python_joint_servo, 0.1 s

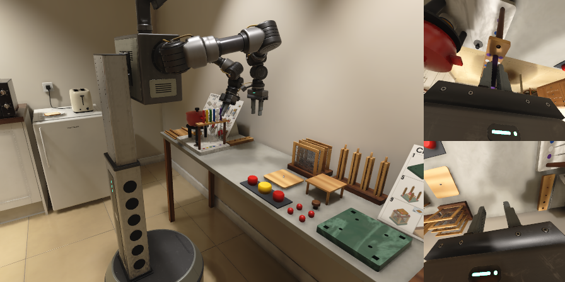R joints 104 20 -118 91 -67 13 -21, 563 -184 272, 0 -1 -100, -3 100 -1, 40. L joints 98 -8 -135 61 -63 55 -22, 505 55 225, -49 -1 -87, 1 -100 0, 12. Torso joints 875. Base. Camera -373 -1180 587, 52 79 -33, 84 -55 0
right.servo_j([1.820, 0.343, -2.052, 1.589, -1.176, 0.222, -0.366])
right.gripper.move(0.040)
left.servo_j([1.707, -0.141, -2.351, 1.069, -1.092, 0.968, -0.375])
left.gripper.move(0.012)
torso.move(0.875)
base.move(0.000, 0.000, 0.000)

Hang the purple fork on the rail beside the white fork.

right.servo_j([1.820, 0.342, -2.053, 1.587, -1.176, 0.223, -0.367])
left.servo_j([1.707, -0.142, -2.353, 1.066, -1.091, 0.970, -0.377])
left.gripper.move(0.052)
